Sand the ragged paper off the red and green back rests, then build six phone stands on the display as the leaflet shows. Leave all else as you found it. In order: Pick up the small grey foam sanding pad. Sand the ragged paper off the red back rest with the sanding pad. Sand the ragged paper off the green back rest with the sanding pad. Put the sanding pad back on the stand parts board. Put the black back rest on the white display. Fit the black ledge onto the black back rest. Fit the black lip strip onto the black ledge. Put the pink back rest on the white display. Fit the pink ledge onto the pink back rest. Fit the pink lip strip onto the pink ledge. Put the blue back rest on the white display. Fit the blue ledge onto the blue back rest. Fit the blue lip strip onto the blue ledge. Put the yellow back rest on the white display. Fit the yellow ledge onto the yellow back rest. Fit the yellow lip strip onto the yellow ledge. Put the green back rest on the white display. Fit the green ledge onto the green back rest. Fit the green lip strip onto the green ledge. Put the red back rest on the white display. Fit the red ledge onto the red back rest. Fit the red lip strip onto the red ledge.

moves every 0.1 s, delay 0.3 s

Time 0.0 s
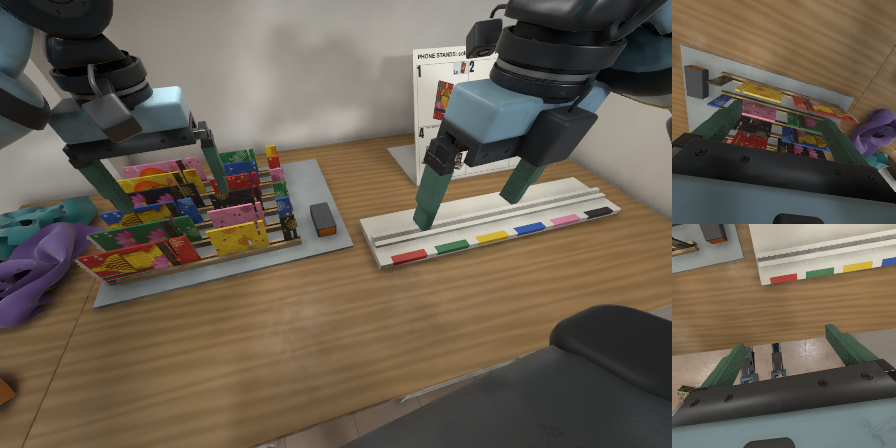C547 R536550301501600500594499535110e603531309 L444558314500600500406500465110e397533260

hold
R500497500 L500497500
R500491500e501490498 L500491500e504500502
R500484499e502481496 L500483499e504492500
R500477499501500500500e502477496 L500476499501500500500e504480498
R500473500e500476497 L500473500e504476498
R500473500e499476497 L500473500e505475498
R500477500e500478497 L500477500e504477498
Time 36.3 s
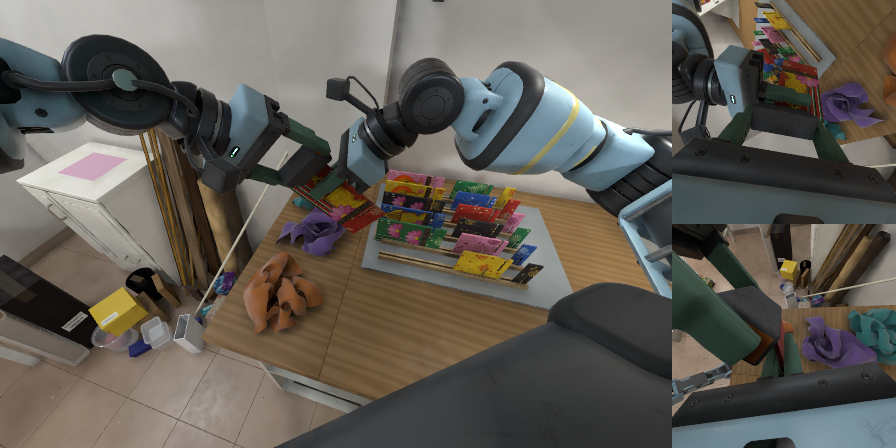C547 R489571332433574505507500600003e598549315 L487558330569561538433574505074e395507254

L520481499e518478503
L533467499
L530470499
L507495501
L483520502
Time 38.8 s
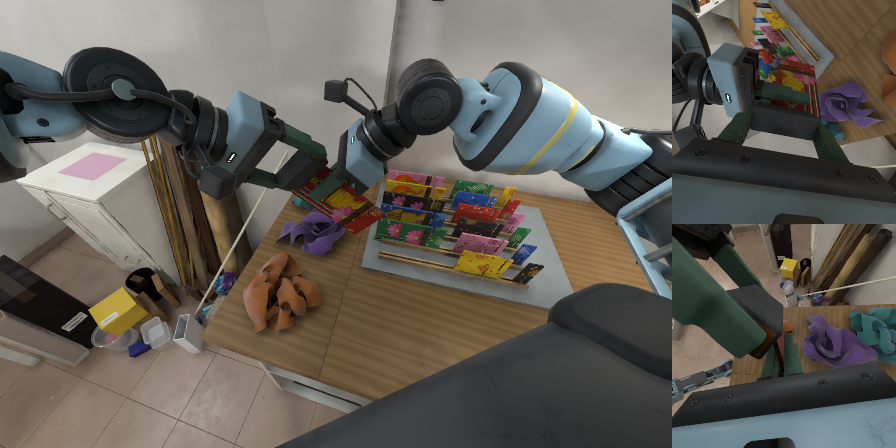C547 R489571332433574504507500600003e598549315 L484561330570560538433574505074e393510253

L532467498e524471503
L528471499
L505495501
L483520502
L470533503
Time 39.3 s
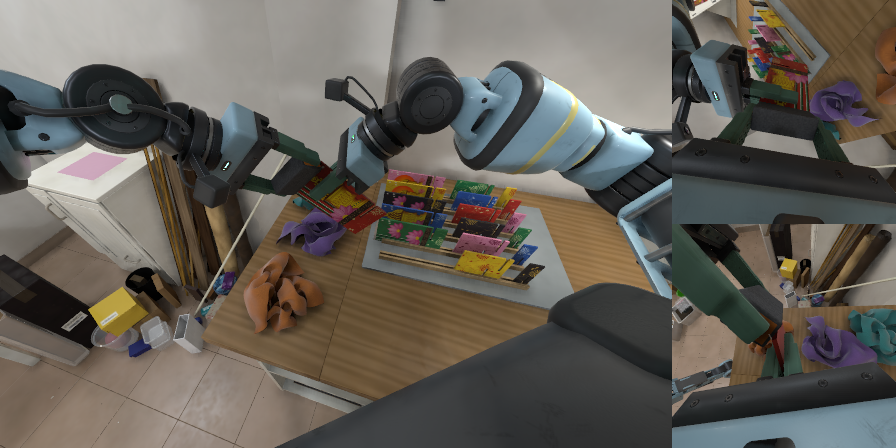C547 R489570332433574505507500600004e598549314 L487557330569561538433574505074e399504254

L472531502
L495506500
L520479499e516479502
L532467499
L528471499
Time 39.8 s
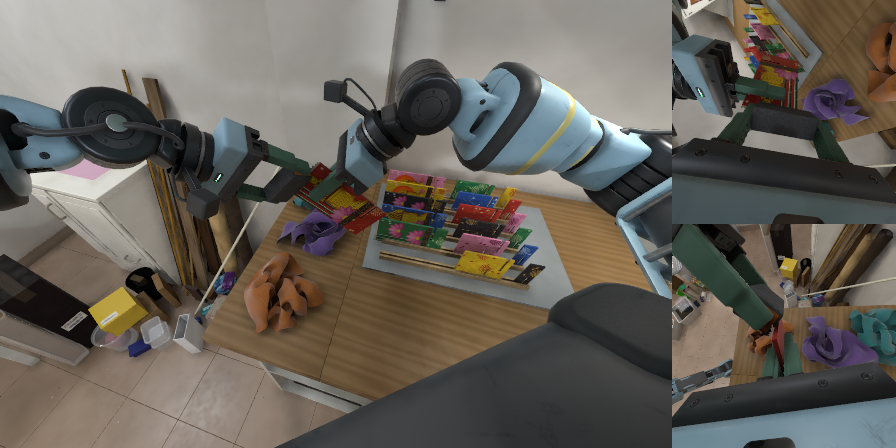C547 R489571332433574505507500600003e598549314 L479567330570560538434575505074e392513253

L505495500
L485517501
L483519501
hold
hold
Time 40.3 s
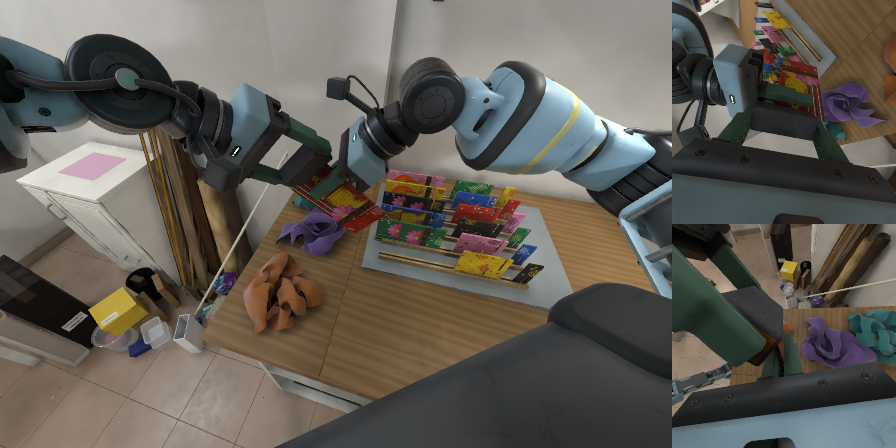C547 R489571332433574504506500600003e598549315 L487558330569561538433574505074e396507254

hold
L488517503
L479527504
L495509502
L520481500e518478503
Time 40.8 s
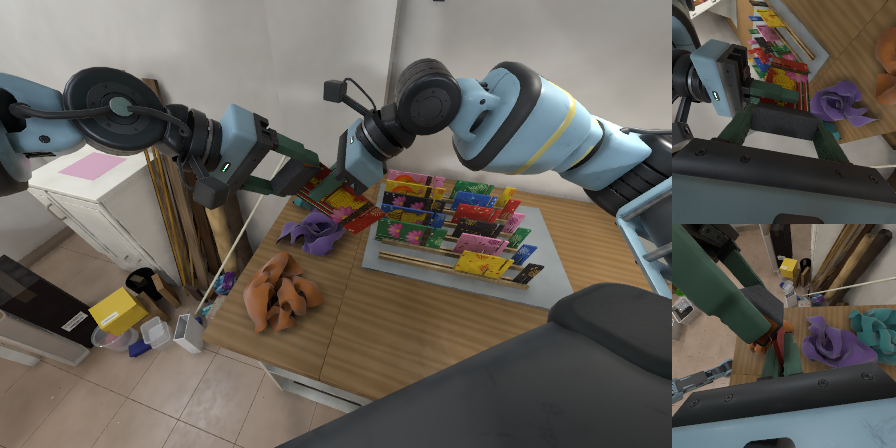C547 R489571332433574505507500600003e598549315 L484561330570561538433574505074e393510254

L534467499
L532470499
L507494500
L483520502
L470533503
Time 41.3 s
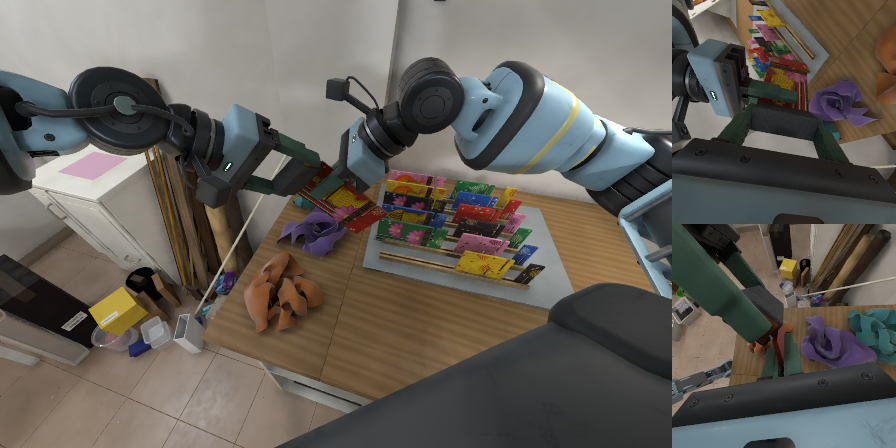C547 R489570332432574505507500600004e598549314 L487558330569561538432574505074e399504255

L473532502
L496508501
L520481500e518476502
L533467499e527469504
L530470499
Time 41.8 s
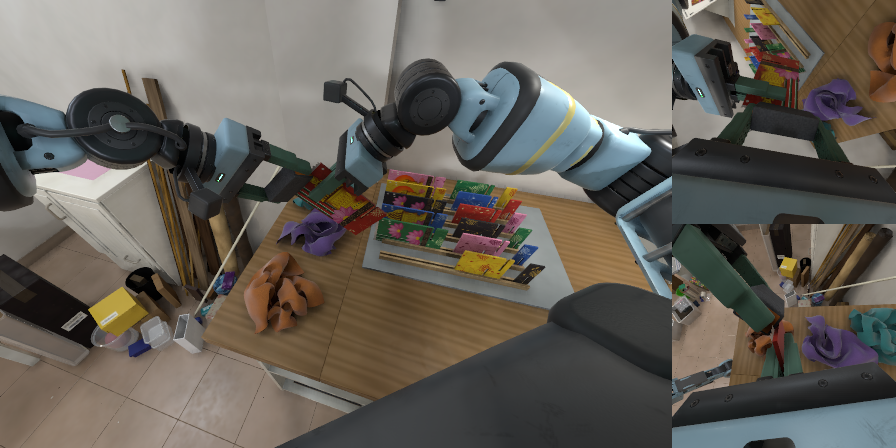C547 R489571332434575505507500600003e599549314 L480567331571560538434575505074e392513254

L507494500
L484520502
L471533503
L472532503
L495508501
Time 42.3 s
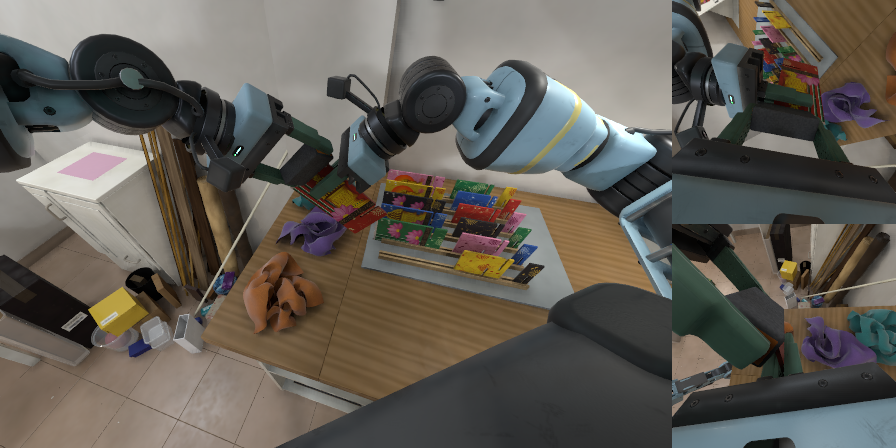C547 R489570332433574505507500600003e598549315 L488558330570561538433574505074e396507254

L520481499
L533466499e527468504
L530470499e525473503
L507495500
L483520502
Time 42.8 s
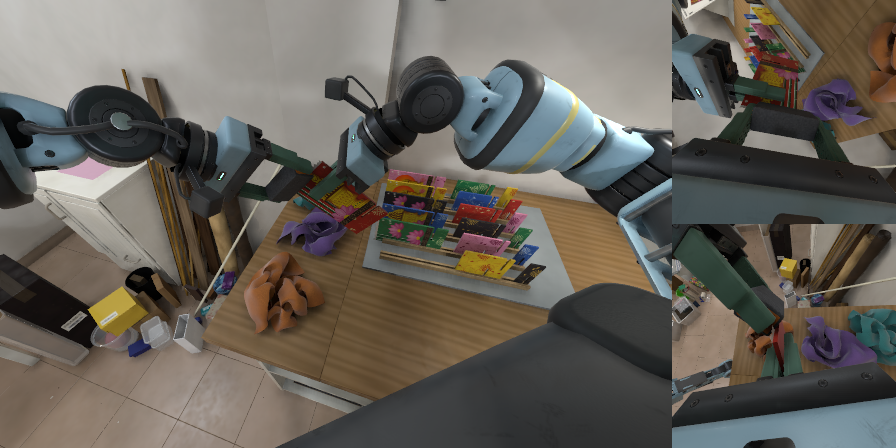C547 R489570332433574505507500600004e599549314 L485561330570561538433574505074e397507254

L470533503
L473532502
L497507500
L520480499
L533466499
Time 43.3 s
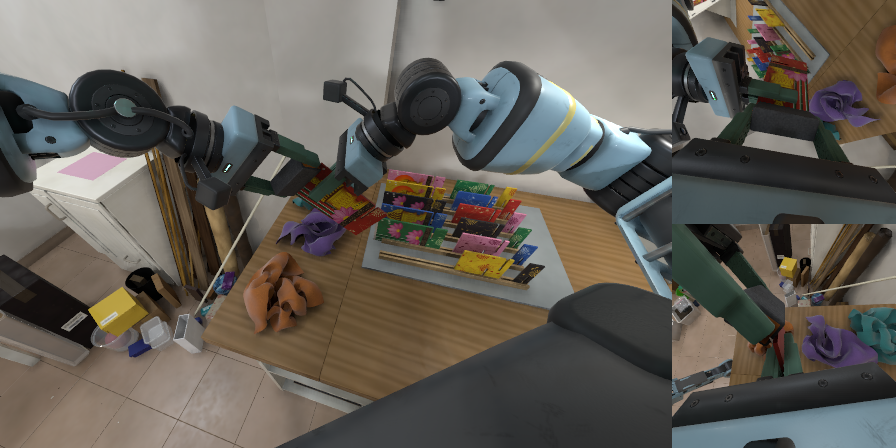C547 R489571332433574505507500600004e598549314 L481565331570560538434575505074e392513254

L530470499
L506495501e507493501
L483519502
L470533503
L472532502
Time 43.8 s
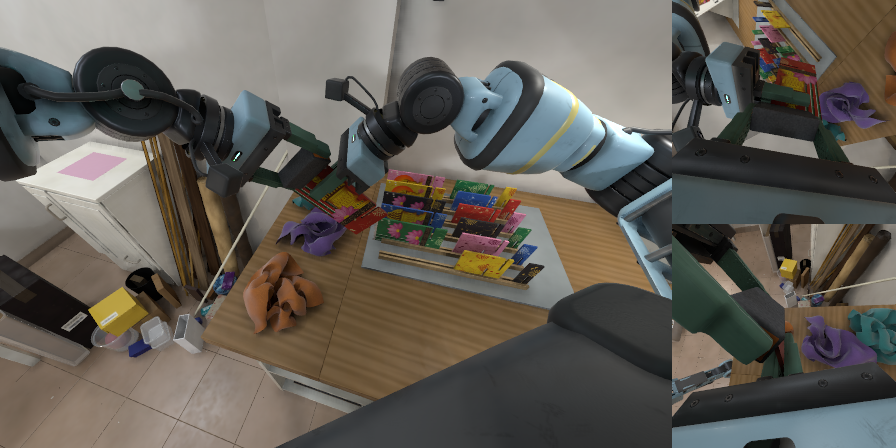C547 R489570332432573505507500600003e598549314 L489556330569562538432573504074e399504255

L495507500
L520480499
L532467499
L529471499
L506494501
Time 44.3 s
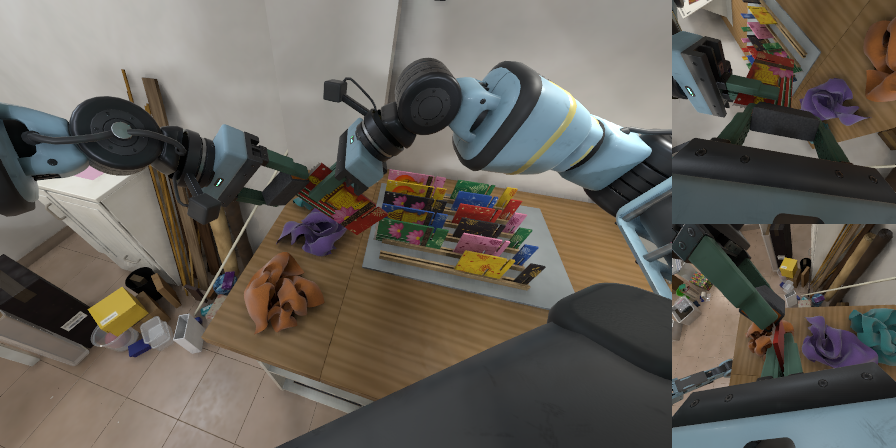C547 R489570332433574505507500600003e599549314 L482565331570560538434575505074e395510254

L483519501e489512499
L470533502
L472532502
L495508501
L520480499
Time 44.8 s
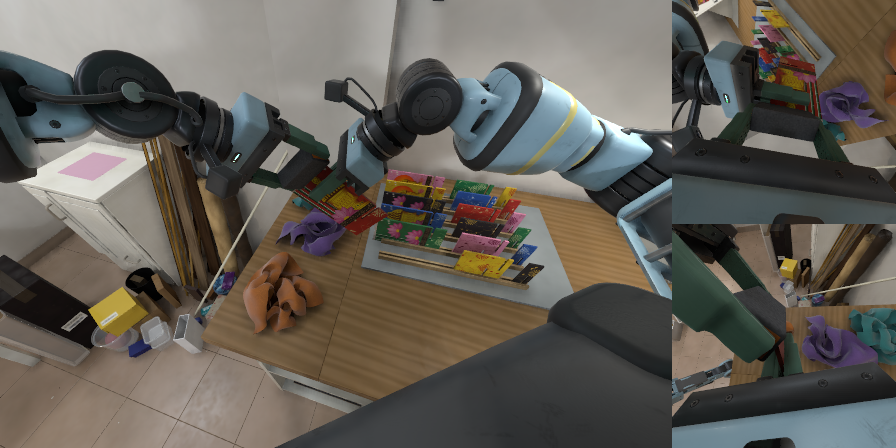C547 R489571332433574504507500600003e598549315 L485562331570561538433574505074e394510254

L532466498
L528470498
L505494501
L483520502e489513500
L470533503
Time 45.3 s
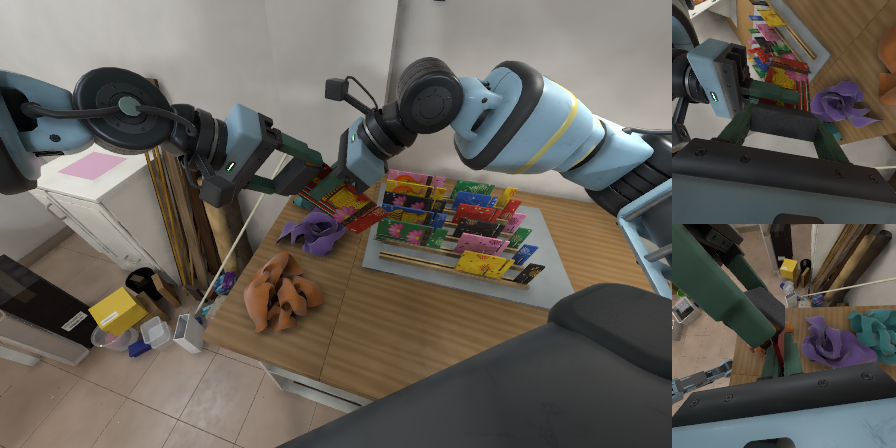C547 R489570332432574505507500600004e598549314 L488557330569561538433574505074e399505255

L473531502
L496507500
L519480499
L532466498
L529470499
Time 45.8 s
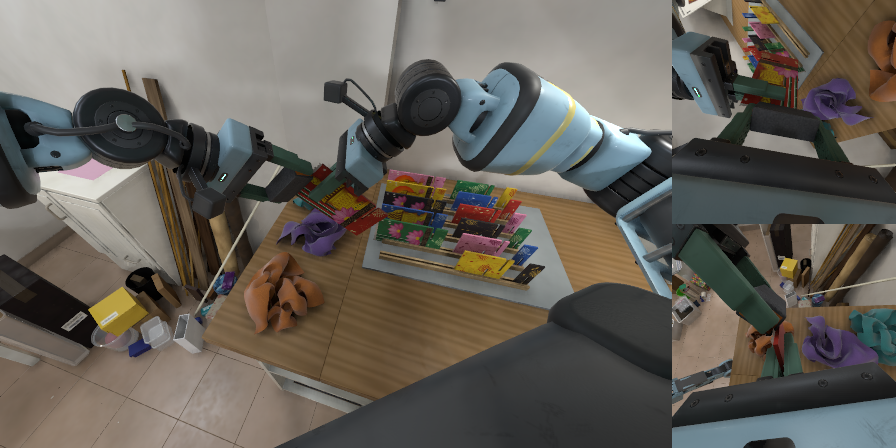C547 R489571332433574504507500600003e599549314 L480568331570561538433574505074e393513254

L506494501
L483520501
L470533502e480523498
L472531502e483520497
L496506500e498503500
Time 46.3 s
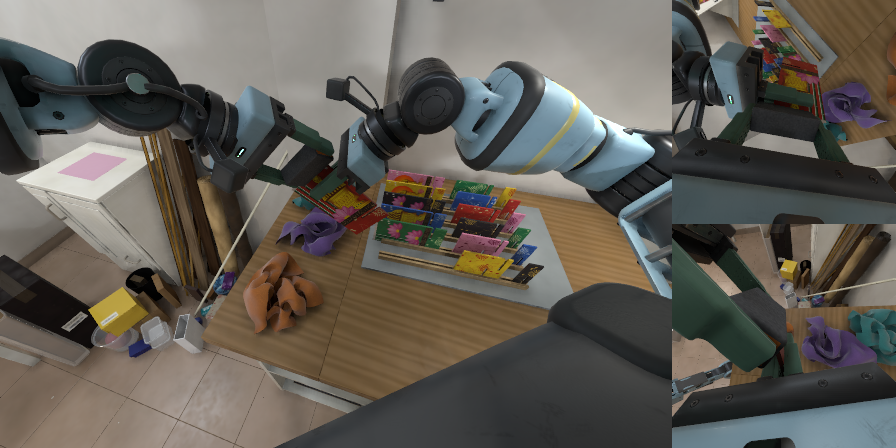C547 R489571332433574505507500600003e598549315 L488558331569561538432574505074e396508255

L520480499
L532466498
L528470499
L505495500
L485518501
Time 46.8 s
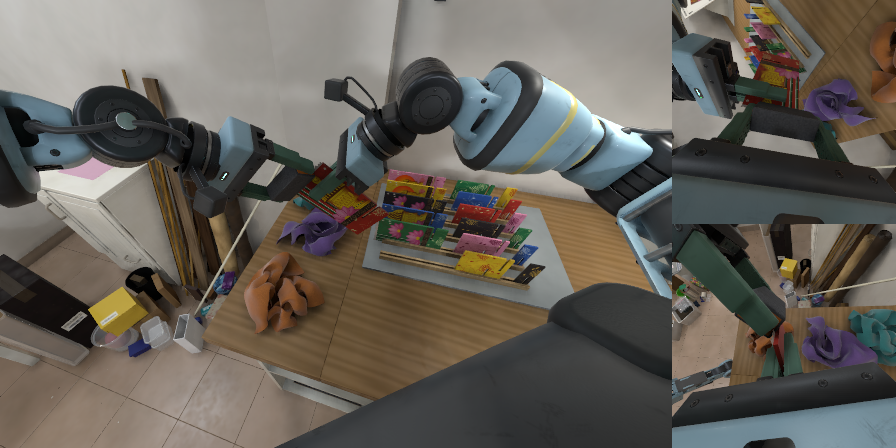C547 R489570332433574505507500600004e598549314 L485561331570561538433574505074e398507255

L483519502
hold
hold
L501501500
L498504501
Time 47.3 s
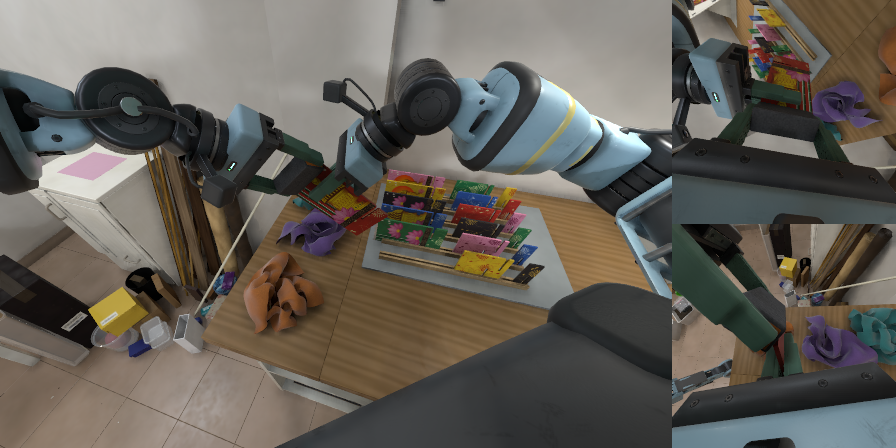C547 R489571332433574505507500600003e598549314 L485562331570560538433574505074e396509255

L487516503
L481525504e489515499
L497508502e502499501
L519482500e517480503
L534467499e525472504
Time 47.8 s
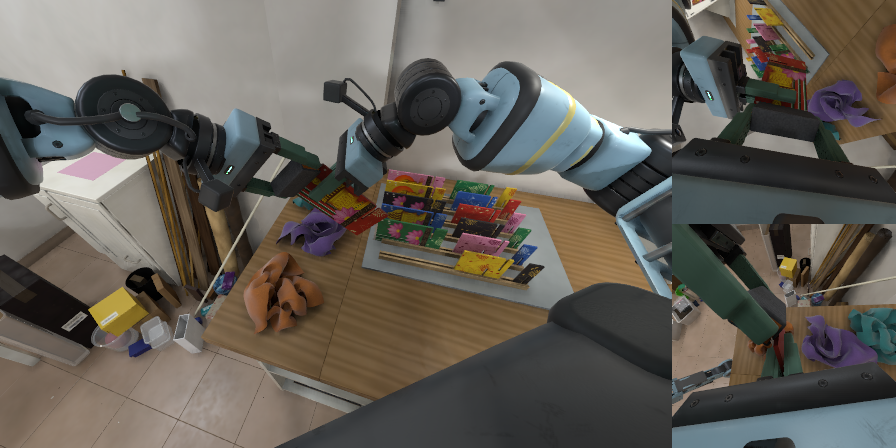C547 R489571332433574505507500600003e598549315 L482566331570560538433574505074e392514255

L532469499
L508493500
L484520502
L471534503
L472533502
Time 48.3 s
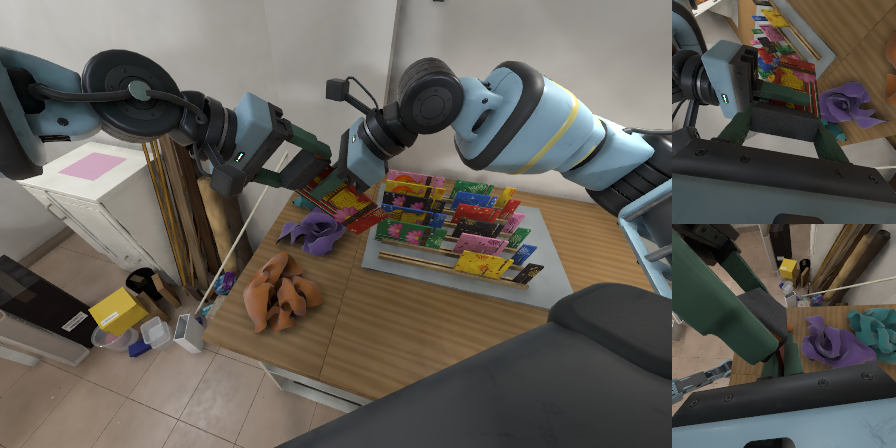C547 R489570333432573505507500600004e598549314 L490557331569562538432573505074e399505256

L496508501
L520481500
L533467499
L530470499e525472502
L508494500e508492501
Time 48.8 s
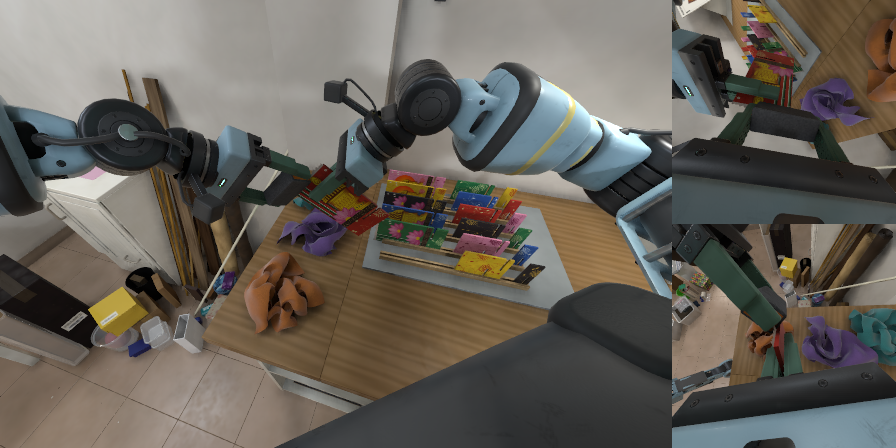C547 R489570333433574505507500600003e599549314 L482566332570560538433574505074e395511255

L484519501
L471534503
L472533503
L495508501
L520481500
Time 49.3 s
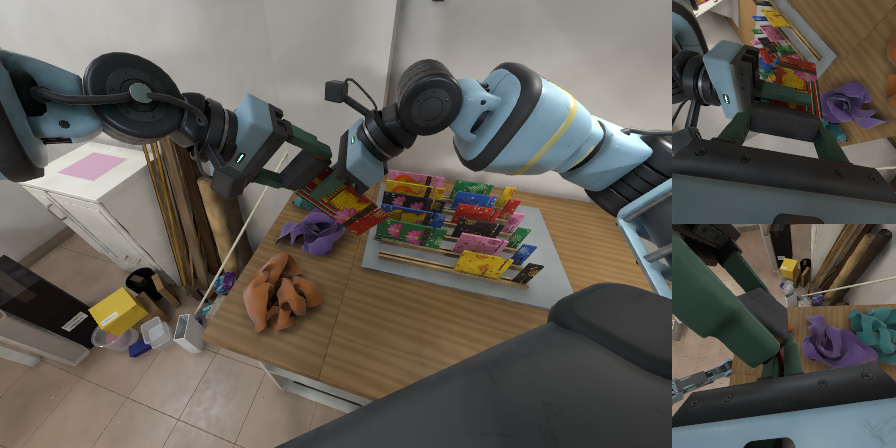C547 R489571332433574504507500600004e598549315 L485562332570560538433574505074e395511255

L534466498
L530469499e524473502
L506494500
L483520501
L470534503
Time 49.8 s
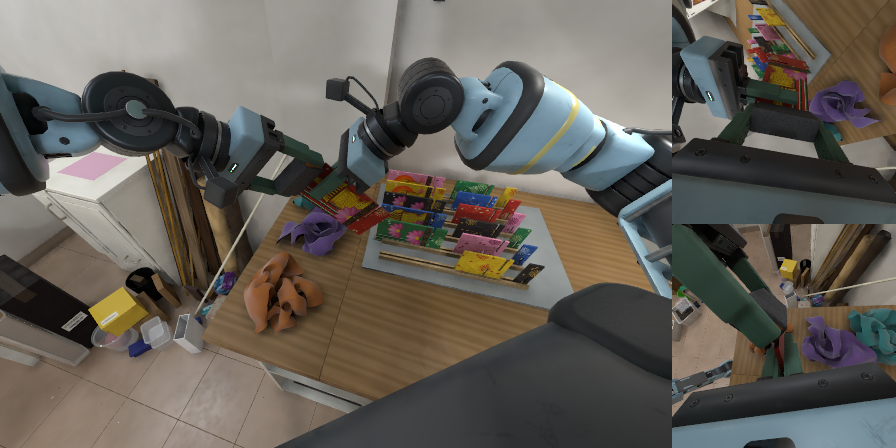C547 R489570332432574505507500600004e598549314 L489558331570561538433574505074e400505256

L472532503
L496507501
L520480499
L532467498e525470503
L529471499
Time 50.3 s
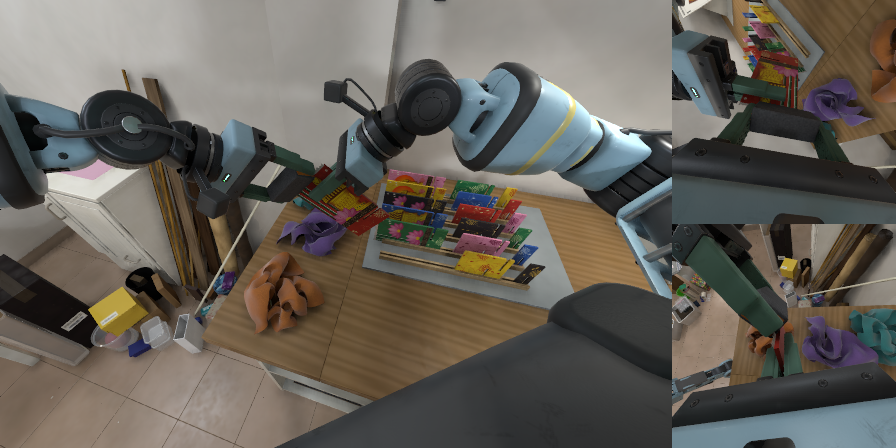C547 R489571332433574505507500600003e599549314 L481568332570560538433574505074e393514255

L506495500
L483520502
L470533503
L472531503500500500500
L496506501
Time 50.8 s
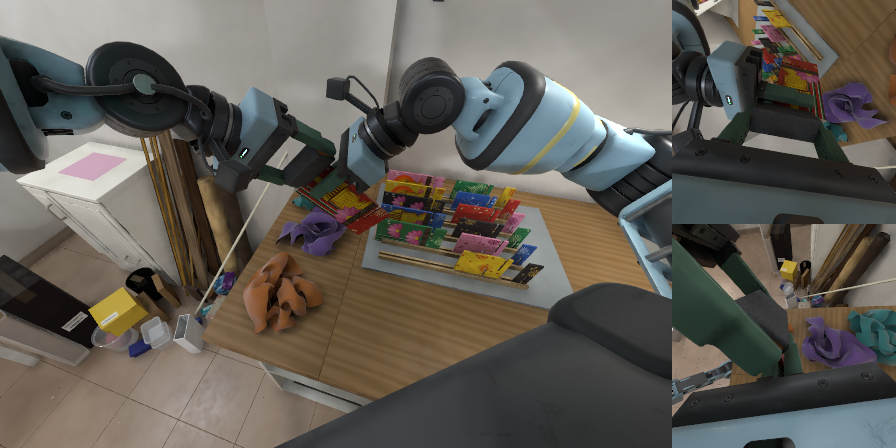C547 R489571332433574504507500600003e597549315 L489559332569561538433574505074e397508256

L520481499
L532467498
L529471498e523475502
L506495500e507493501
L483520502
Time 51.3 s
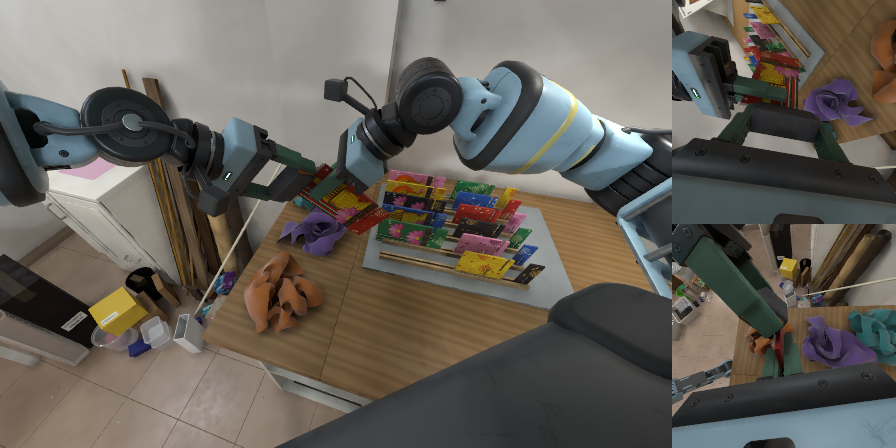C547 R489570332433574505507500600004e598549314 L486562332570561538433574505074e398508256

L470533503
L472532503
L496507501
L519481499
L532466498
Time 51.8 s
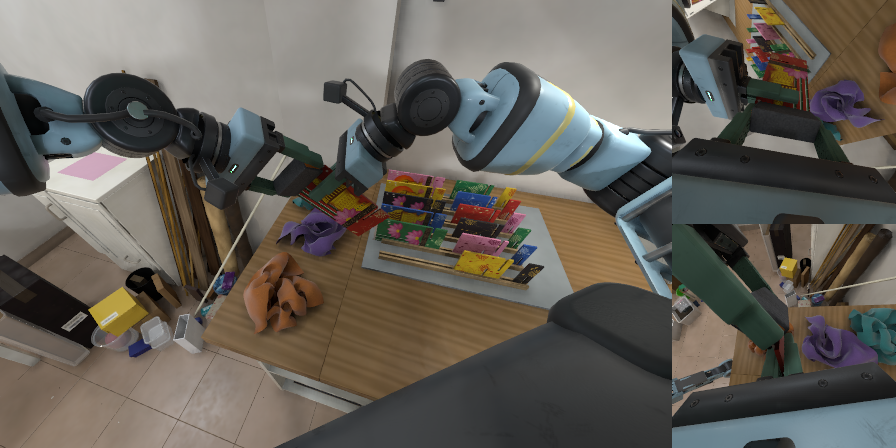C547 R489571332433574504506500600004e598549314 L482566332570561538433574505074e394514255

L529470499
L506495500e506493500
L483519501
L470533503
L472532503
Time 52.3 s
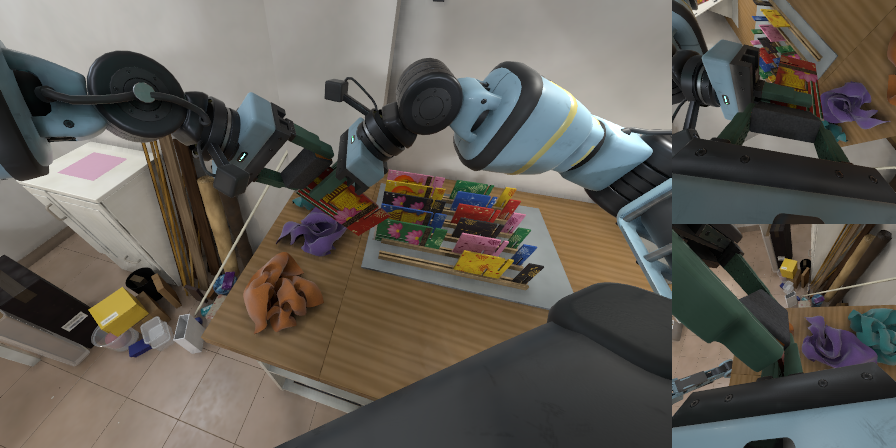C547 R489570332432573505507500600003e598549314 L490557332569562538432573504074e400505256

L496507500
L519480498
L532466498
L528471499
L506495500
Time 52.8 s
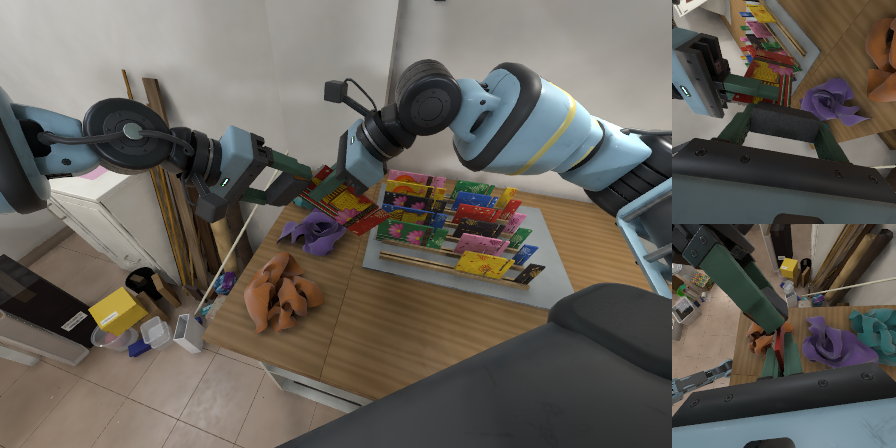C547 R489570332433574505507500600003e599549314 L483566332570561538433574505074e396511255

L485517502e489512499
L483518502
L493508501
hold
hold
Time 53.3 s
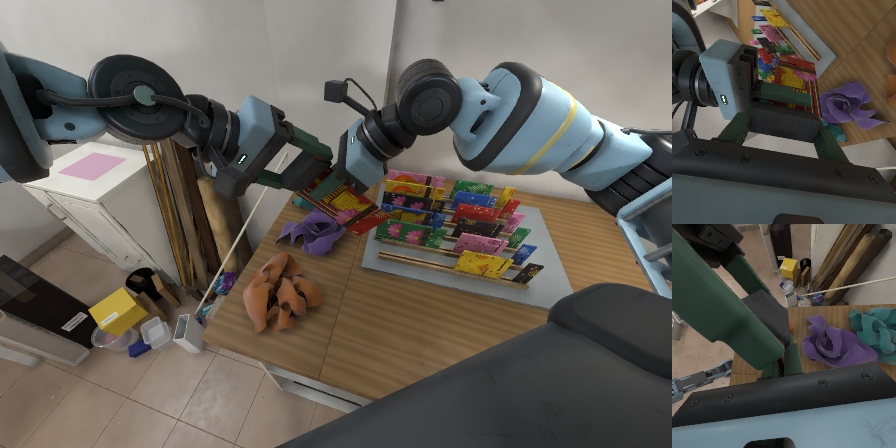C547 R489571332433574504506500600003e598549315 L486562332570561538433574505074e397509256

L488517502
L479528504
L494510503
L519482500
L534467498
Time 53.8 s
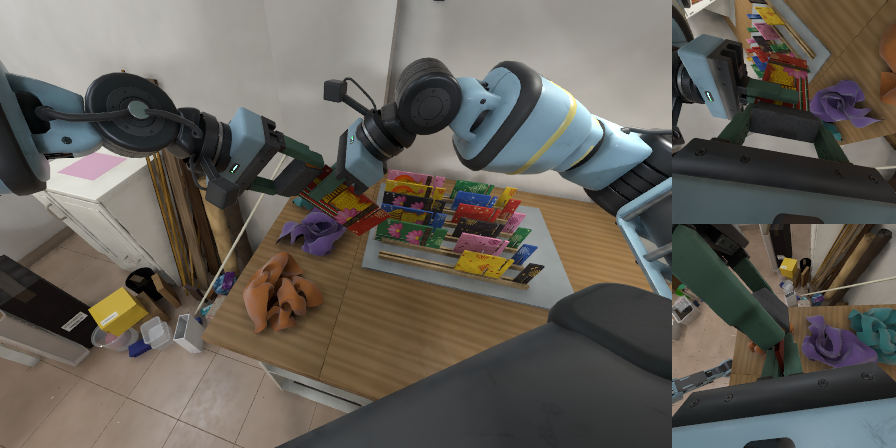C547 R489571332433574505507500600004e598549315 L483566332570561538433574505074e393514256

L532470498
L508494501
L483520503e488514500
L470534504
L473532502
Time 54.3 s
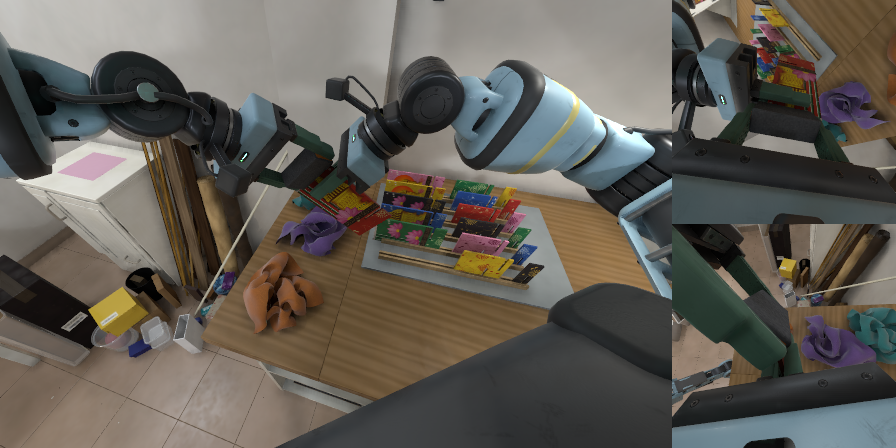C547 R489570332432573505507500600004e598549314 L491558332569562538432573504074e400506257

L496508500
L520481500
L533467499
L531470499
L507495500
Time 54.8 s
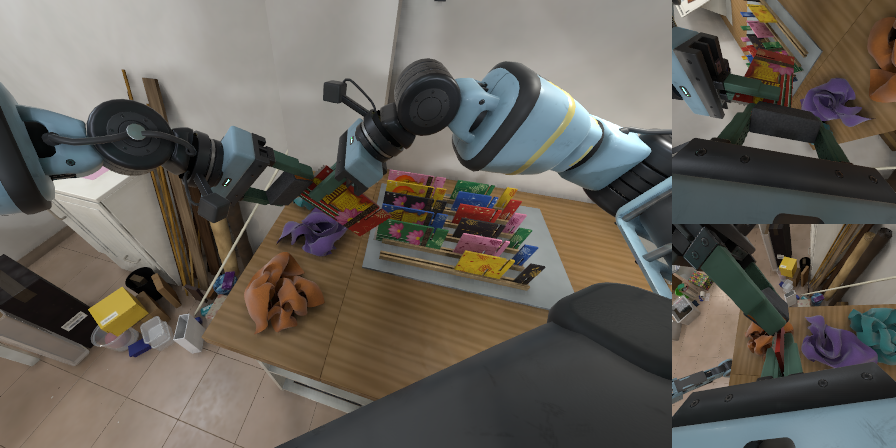C547 R489570332433574505507500600003e599549314 L483566333570560538433574505074e396511256

L483520502
L470533503e479524498
L473532503
L496508501
L520481499
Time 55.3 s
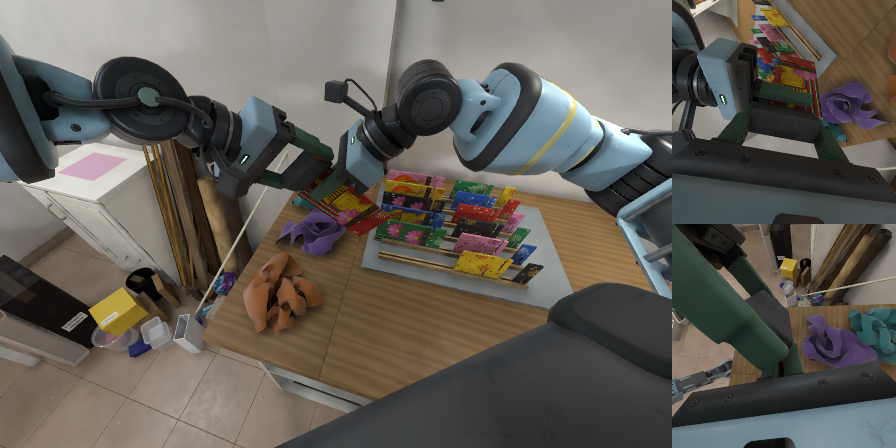C547 R489571332433574505507500600003e598549315 L486563333570561538433574505074e396512256

L533467498
L530470499
L507495501
L484520502
L470533503e479524498
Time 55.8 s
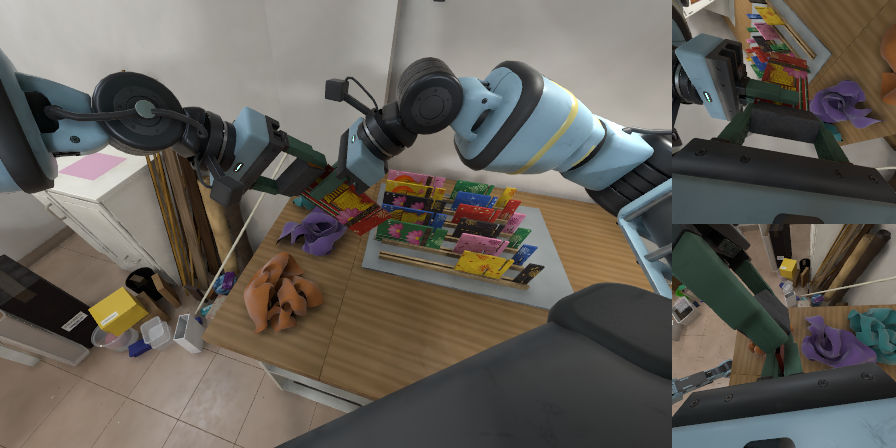C547 R489570332433574505507500600004e598549314 L490559332569562538432573505074e401506257

L472532503
L496507501
L520481499
L532467498
L529470499
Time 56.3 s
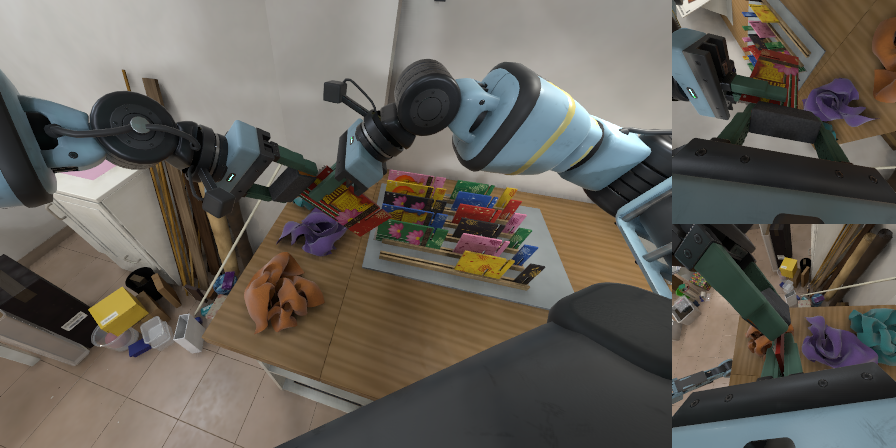C547 R489571332433574505507500600003e598549314 L482569333571560538434575505074e394514256

L507494501
L483520502
L470534503e479524498
L472532502
L495507500
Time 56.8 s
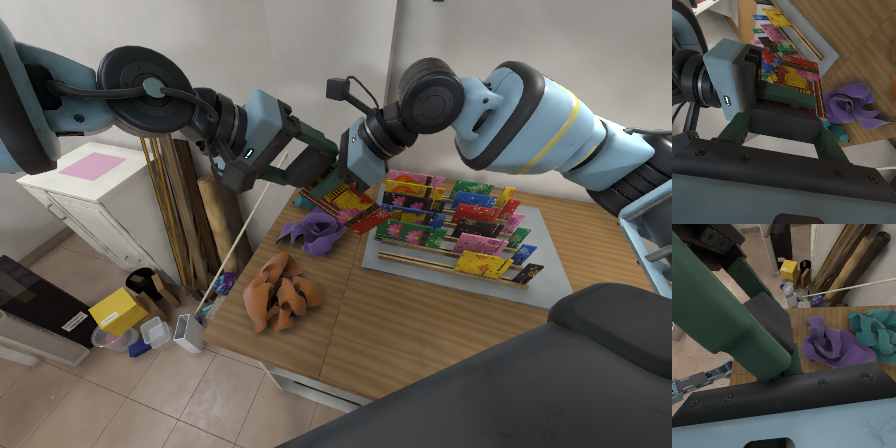C547 R489571332433574505507500600003e598549315 L490560333569561538432573505074e398509257

L520480499
L533466498
L529471498
L505495500
L483520501
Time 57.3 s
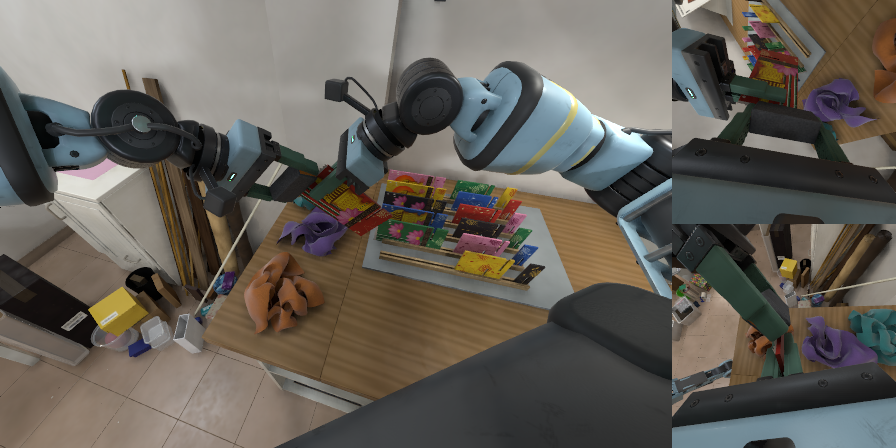C547 R489570332433574505507500600004e598549314 L487563333570561538433574505074e399508257

L470533503
L472531503e483521498
L496506501
L520480499
L532468498
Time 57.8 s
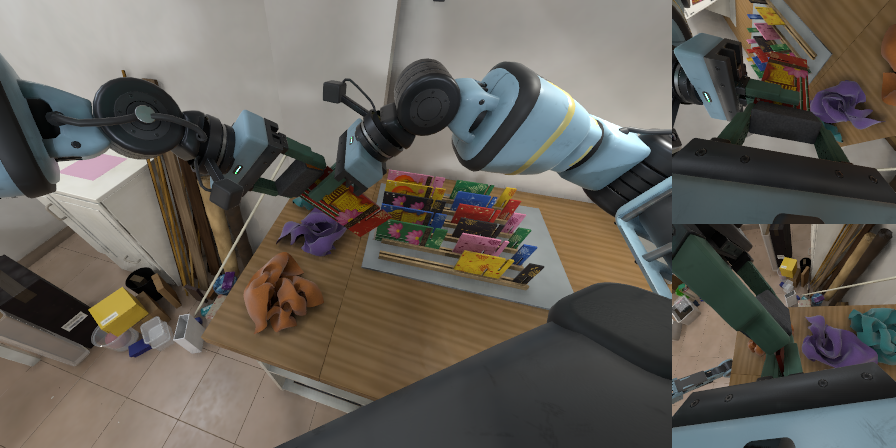C547 R489571332433574504506500600004e598549314 L483567333570560538433574505074e394515256

L528471499
L505495500
L483521501
L470533502e479524498
L472531503
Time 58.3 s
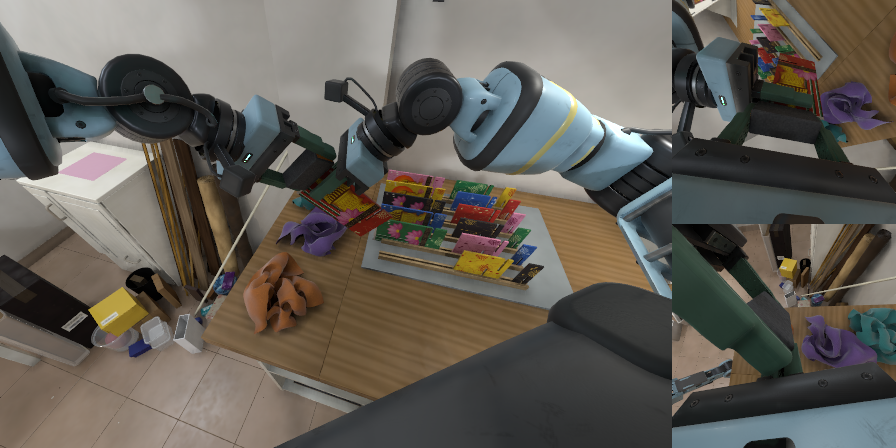C547 R489570332432573505507500600003e598549314 L491558333569562538432573504074e401506257

L496506501
L520480499
L532466498
L528471498
L505495500
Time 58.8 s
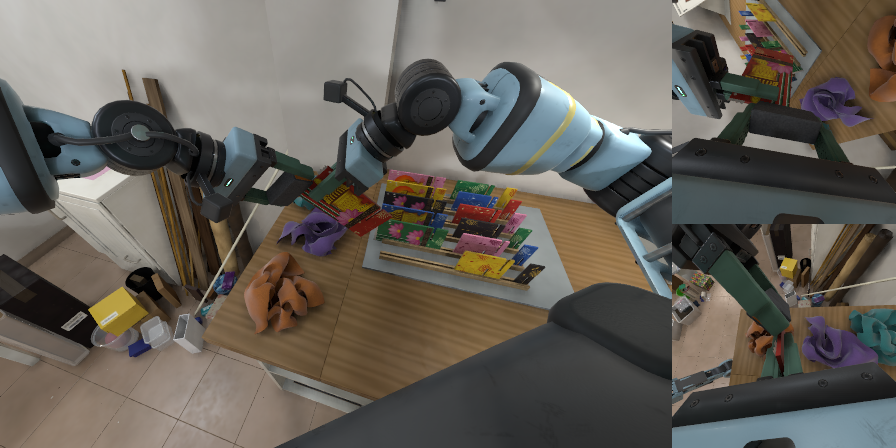C547 R489571332433574505507500600003e599549314 L484567333570561538433574505074e397511257

L484517500
L476513495
L478495490e483497485
L480483492
L480482499499499500500
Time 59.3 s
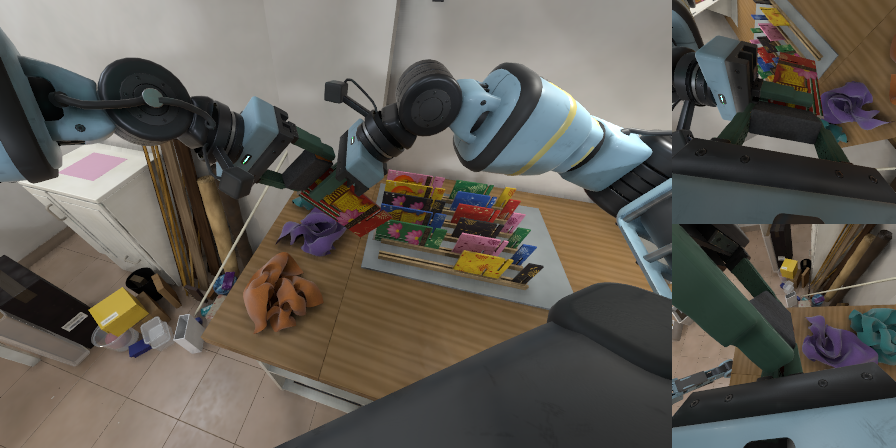C547 R489571332433574504506500600003e598549315 L487563332570561538433574505074e396510256

L481486508498499500500
L485489514499499500500
L493495510
L499498503
hold
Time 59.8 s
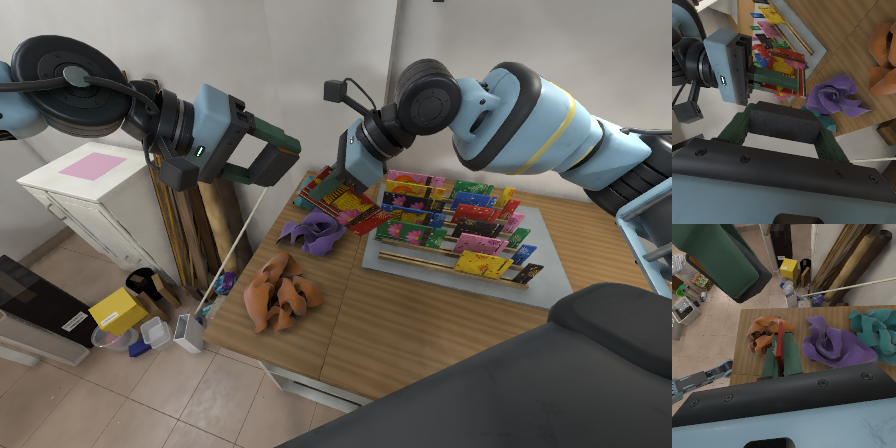C547 R489571332433574505506500600003e598549315 L476555332569561538433574503074e391509251

hold
L507505497501499500500
L514509494503497499500
L518511493504496499500
L518511493504497499500
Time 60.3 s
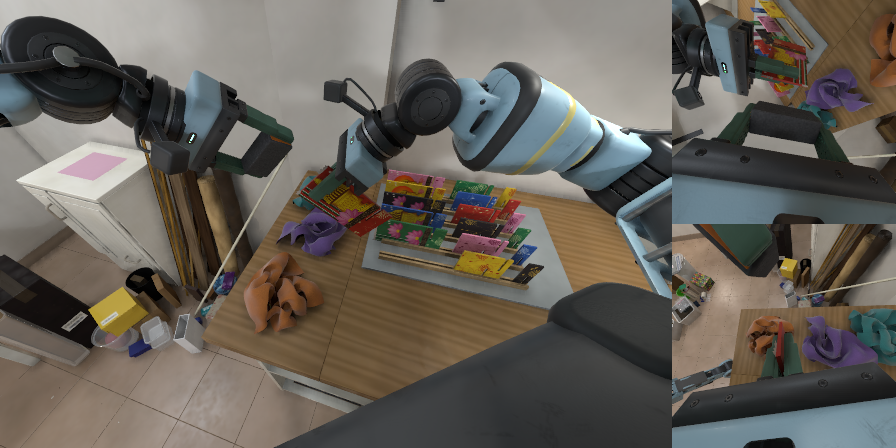C547 R489571332433574505506500600003e598549315 L475554334569561539433574503074e392509251

L515509496503498499500
L510508499
L508506502
L507506503
L504503503501500500500
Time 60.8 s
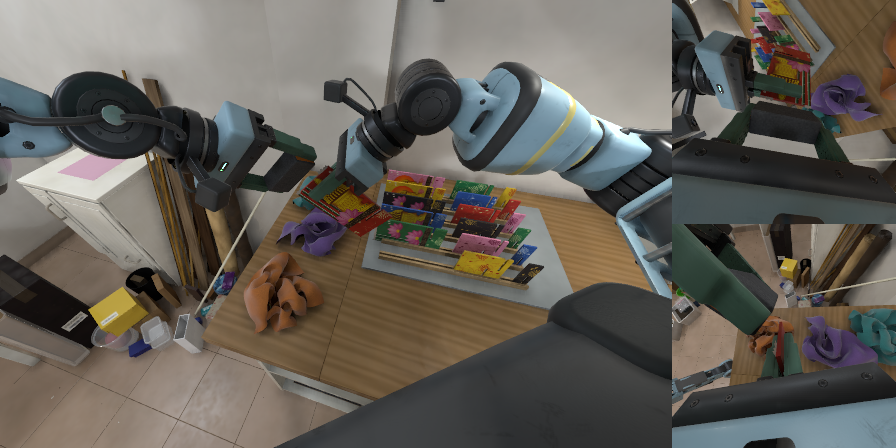C547 R489571332433574505506500600003e598549315 L484560331568557546434575504074e396504252

L501501501
hold
hold
L502501502
L503502503
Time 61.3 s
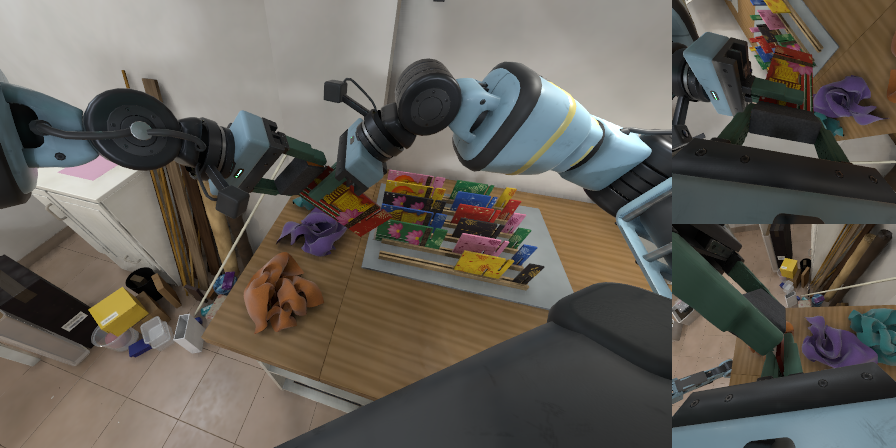C547 R489571332433574505506500600003e598549315 L486562332568557546434575505074e398505254

L502502502
hold
hold
L501501501
L503502503
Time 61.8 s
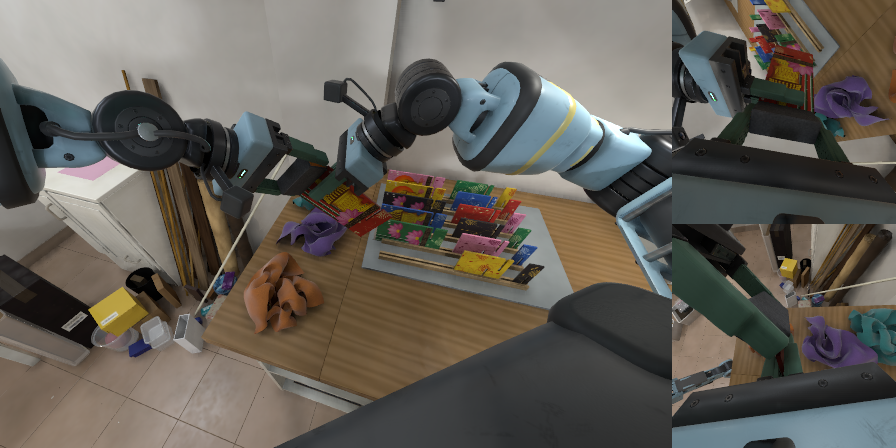C547 R489571332433574505506500600003e598549315 L487562333568557546434575505074e399505255

hold
L502501501
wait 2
L488516501
L480525502
L495508501
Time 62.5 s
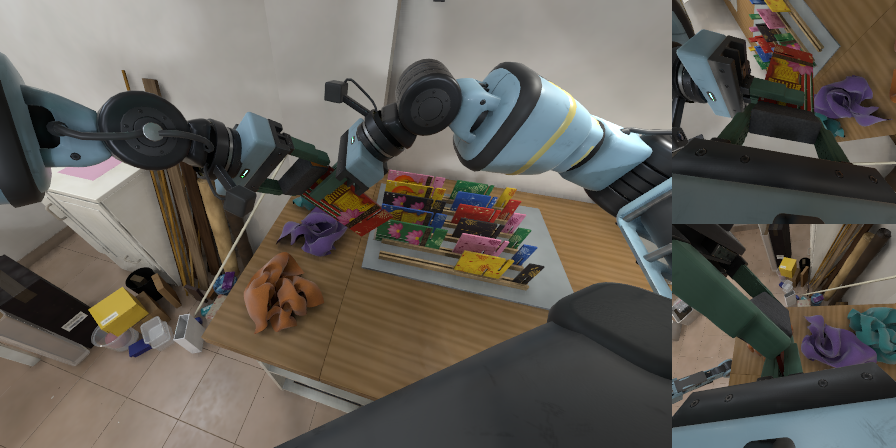C547 R489571333433574505507500600003e598549314 L488563333568557546434575504074e400505255

L518481500e519478501
L533467498e529468501
L531470499e525475500
L507495501e506496501
L486519501
